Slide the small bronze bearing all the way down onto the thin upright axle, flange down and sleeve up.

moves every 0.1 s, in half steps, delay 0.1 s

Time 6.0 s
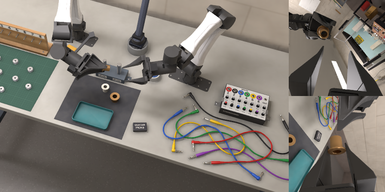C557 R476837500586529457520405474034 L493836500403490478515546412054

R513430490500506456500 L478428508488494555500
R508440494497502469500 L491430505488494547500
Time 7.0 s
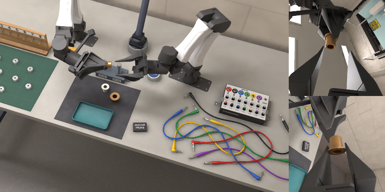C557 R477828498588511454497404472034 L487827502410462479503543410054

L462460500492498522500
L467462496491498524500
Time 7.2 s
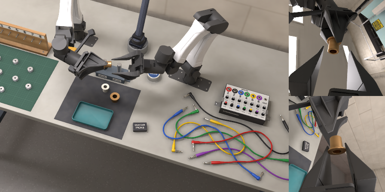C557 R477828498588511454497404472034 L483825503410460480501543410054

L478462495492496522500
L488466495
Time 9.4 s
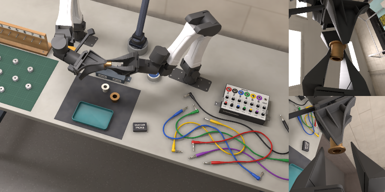C557 R475828498587511452497404472058 L479821503415452481498540408024

R423520471487538525500 L509520518491508467500
R426528468489538532500 L501540527490510453500
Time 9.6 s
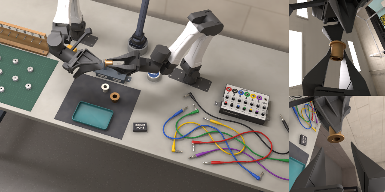C557 R470827497583512445497403476058 L481819503414452482498539408024

R426534470491538536500 L492562535489512441500
R425538475494538539500 L483584540489514434500
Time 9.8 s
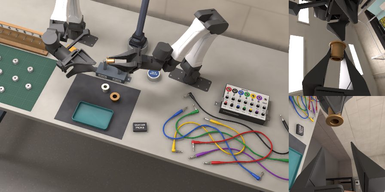C557 R464828494576515437502402479058 L481819505411458485499536407024

R421540479496536543500 L479602542490514430500
R420544484497534544500 L478608546489514429500
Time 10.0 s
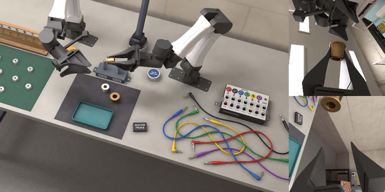C557 R459830493569519430508402481058 L480822508406469489500533406024

R418546487500532547500 L480606546489514429500
R417548491502530548500 L482602544487512430500
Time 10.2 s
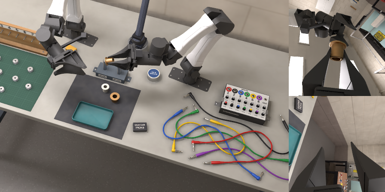C557 R454832491561524425515403481058 L478827511402482493501531405024

R417548497505528551500 L486598543486512432500
R417546504507526552500 L490596541485510430500
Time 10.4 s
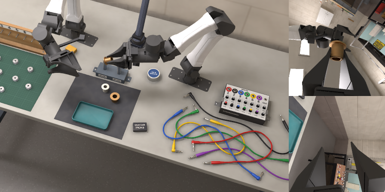C557 R448834490553530420524405480058 L476832515400496498501527404024

R417546512509522552500 L494594539485508430500
R418544521512520551500 L497592539483508432500
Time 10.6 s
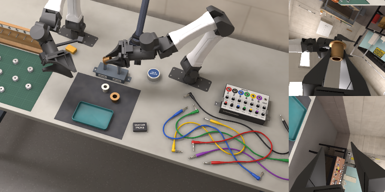C557 R442836490544536418532408478058 L474836519400510501501524403024

R420548528517518552500 L500590538483508432500
R421550536518516554500 L500588538483508432500
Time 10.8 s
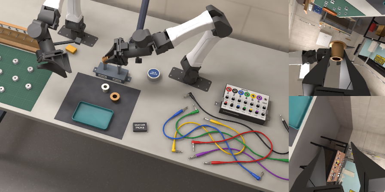C557 R437838491535541416541412474058 L472841523403523504501521402024

R419548545521514553500 L500582538482508434500
R418546552524512553500 L500578538482508434500
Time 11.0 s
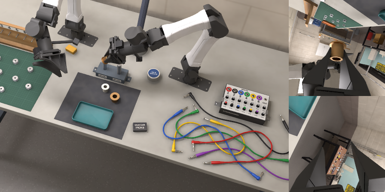C557 R431841493527547416550418470058 L471846527407537506500518402024

R420540556527510553500 L504576537481508435500
R421538562529508553500 L506572533481508435500
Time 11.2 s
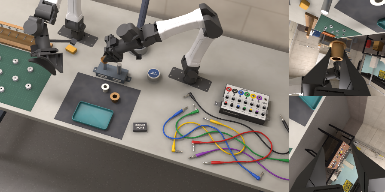C557 R426843496518553417557426465058 L469850531413550508499514401024

R425536566531506551500 L513566529481508435500
R430534567532504547500 L517556527482508436500
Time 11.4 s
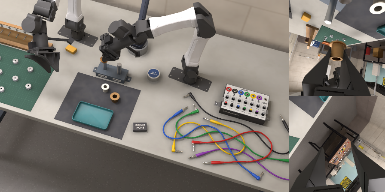C557 R420845499510559420564435460058 L467854534421561508498511401024

R440530564531500541500 L522546521484508438500
R446526562529500537500 L527538517484508440500
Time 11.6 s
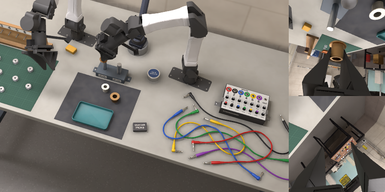C557 R415846503502564423570444455058 L466857537430571508497508400024

R457522555526498529500 L531532510485506449500
R469518547521498522500 L533526504487506459500
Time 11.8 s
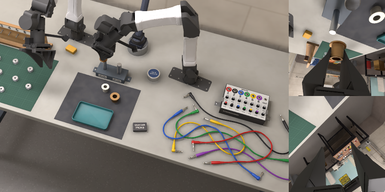C557 R412848506496569427574453452058 L466859539439579507495505400024

R479514535516498515500 L530520498
L525514495
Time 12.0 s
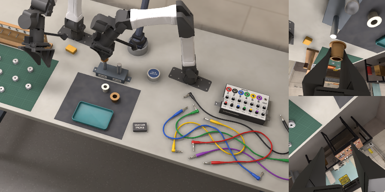C557 R410849509493572430576459450058 L467860539446584506494503400024

hold
hold
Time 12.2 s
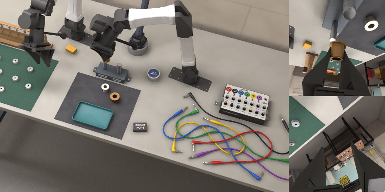C557 R409850511492573432577461449058 L469861539450587505494502400024

hold
L491500508499498507500
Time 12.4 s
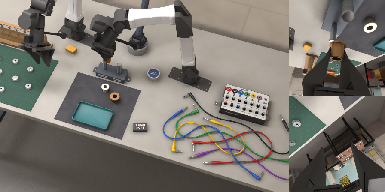C557 R409850511492573433577462449058 L470862539451587505494502400024

L479498519503496515500
L474500522505496519500
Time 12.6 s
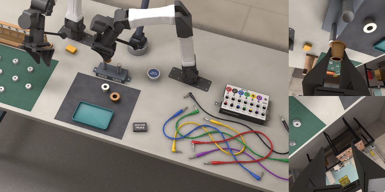C557 R409850511492573433577462449058 L470862540451587505494502400024

L469496519
L470496512504494517500
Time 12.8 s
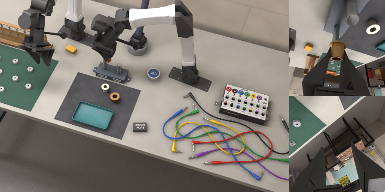C557 R409850511492573433577462449058 L469863541449586505494503400024

L476496507
hold
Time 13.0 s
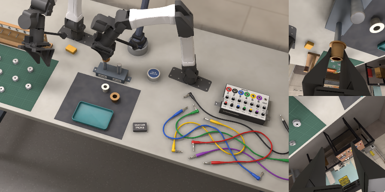C557 R409850511492573433577462449058 L468863542447584506495504400024

L489496501501498508500
hold
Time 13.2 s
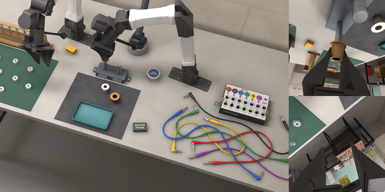C557 R409850511492573433577462449058 L467863543446584506495504400024

hold
L490494500
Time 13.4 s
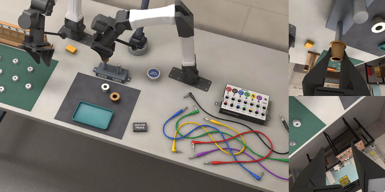C557 R409850511492573433577462449058 L467864543445584506495504400024

L488498498
L488502498
L491506498
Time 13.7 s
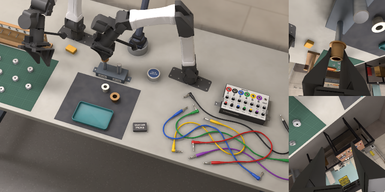C557 R409850511492573433577462449058 L467864543445583506495504400024

L493510499
L493512499
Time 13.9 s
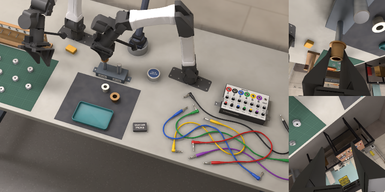C557 R409850511492573433577462449058 L467864542445583506495504400024

L492512501
L493514499
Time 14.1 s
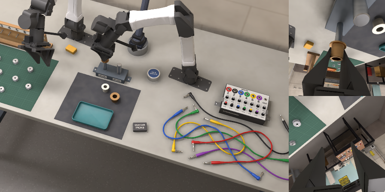C557 R409850511492573433577462449058 L467865542445583506495504400024

hold
hold
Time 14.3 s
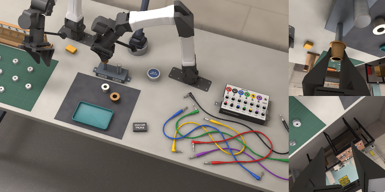C557 R409850511492573433577462449058 L467867543444583506495504400024

L494502501
hold
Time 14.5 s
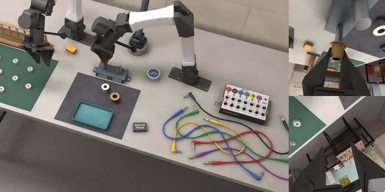C557 R409850511492573433577462449058 L467867542444583506495504400024

L496502499
L494512498
L494526498
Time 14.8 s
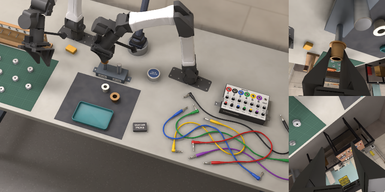C557 R409850511492573433577462449058 L467868543444583506495504400024

L496540499
L496550499
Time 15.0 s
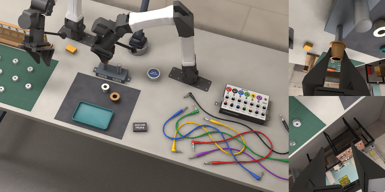C557 R409850511492573433577462449058 L467869542444583506495504400024

L496554502
L496554502
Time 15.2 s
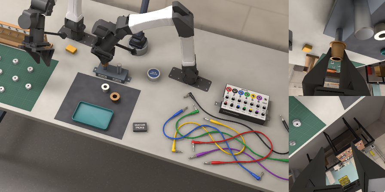C557 R409850511492573433577462449058 L467872542444582506495504400024

L494548501
L494542498
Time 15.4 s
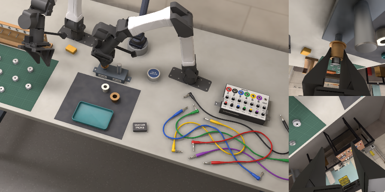C557 R409850511492573433577462449058 L466876543444582506495504400024

L494532498
L493522499
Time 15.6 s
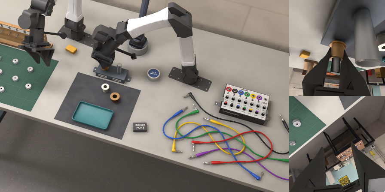C557 R409850511492573433577462449058 L466880543444583506495504400024

L494512501
hold
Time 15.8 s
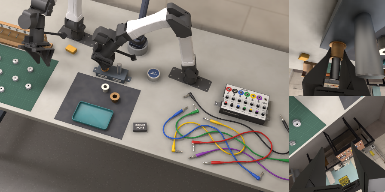C557 R409850511492573433577462449058 L466882543444583506496504400024

hold
L494508498499498502521
hold
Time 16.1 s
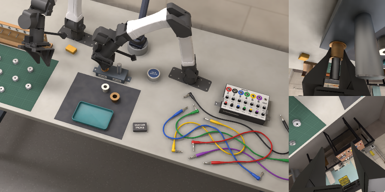C557 R409850511492573433577462449058 L466882543444583506495504400024

hold
hold
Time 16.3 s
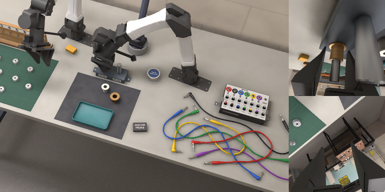C557 R409850511492573433577462449058 L466883543444583506495504400045

L498492499
L504474501
L513446500
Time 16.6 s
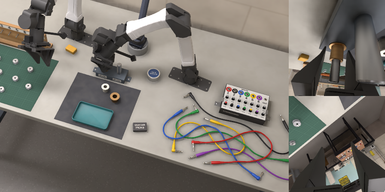C557 R409850511492573433577462449058 L466882543444582506495504400045

L528414497
L546396494
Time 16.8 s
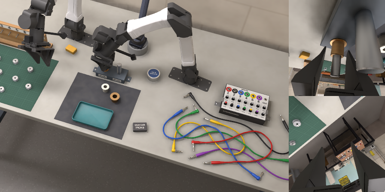C557 R409850511492573433577462449058 L466878543442581506495504400045

L569392495499498494500
L583408493
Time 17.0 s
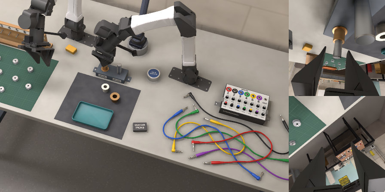C557 R409850511492573433577462449058 L467869543440579506495504400045

L590430494
L580458493
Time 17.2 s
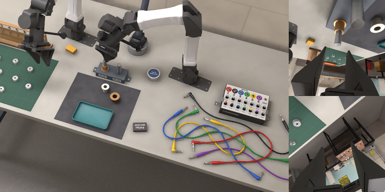C557 R409850511492573433577462449058 L472861543439579506495504400045

L559482494
hold
